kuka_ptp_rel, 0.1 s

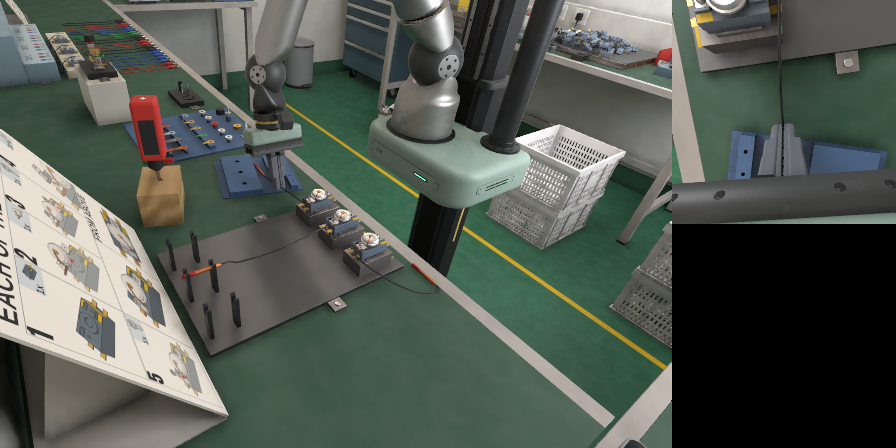R joints 15 30 -1 132 36 26 43, 399 -45 29, 2 26 -97, 100 -5 0, 0. Torso joints 465. Base. Camera 772 632 503, -50 -63 -60, -82 57 8

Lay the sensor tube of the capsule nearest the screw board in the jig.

PTP_REL {A1 -3.64, A2 -0.83, A3 -2.40, A4 0.15, A5 -2.33, A6 -0.36, A7 3.31}
